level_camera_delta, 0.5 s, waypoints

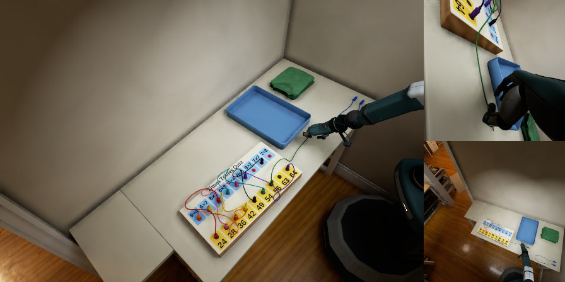R 399 1050 799, 6 95 31, -98 -1 20, 11, tips 18 28 106, 18 65 107, 6 43 74. Base. Camera 1098, -6 79 61, 100 8 0

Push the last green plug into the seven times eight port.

R503502504499501500507t499494500i498507501m500500501 B500500500
